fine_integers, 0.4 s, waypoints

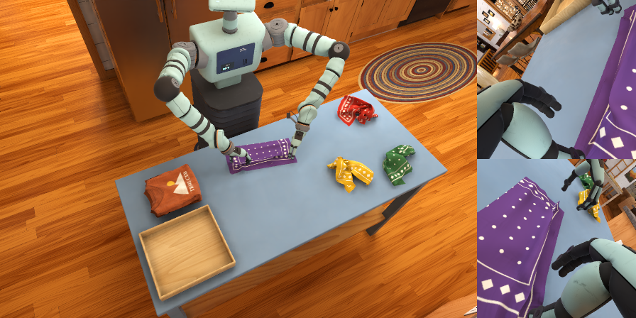R 463 -143 897, 0 1 -100, 44 90 1, 54, tips 13 6 105, 18 73 105, 3 73 105. L 518 104 905, 5 -6 -100, -73 68 -8, 55, tips 13 -6 105, 18 -73 106, 4 -73 105. Base. Camera 1184 -519 2098, -50 26 -82, 42 91 3
46276,-14259,89748,-7037,-30560,-128,5449,1278,583,10487,1772,7275,10546,330,7310,10529,51763,10389,90480,-12471,28597,-1201,5468,1265,-557,10454,1780,-7298,10553,355,-7273,10509,0,0,0

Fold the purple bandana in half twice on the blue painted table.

45694,-14456,90418,-10940,-29439,-96,5453,1285,616,10486,1766,7248,10539,334,7266,10531,50216,10726,91459,-16416,26699,-646,5514,1268,-530,10452,1775,-7339,10548,360,-7283,10507,1,-9,0
